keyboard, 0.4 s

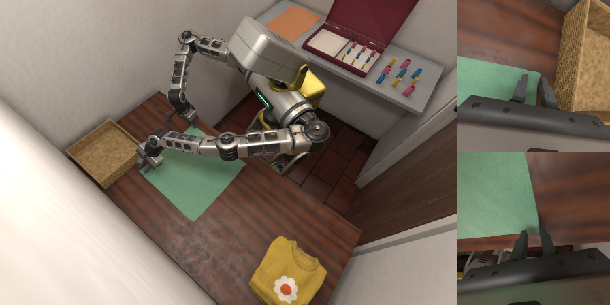R -150 964 730, 24 97 4, -76 16 63, 24. L -346 961 480, -46 86 -20, -72 -23 66, 24. Base. Camera 1811, 3 86 51, 100 -3 0

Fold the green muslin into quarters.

R> a16 r14 w12 i1 j1 z8 L> a10 r13 w13 i2 e1 j2 z8
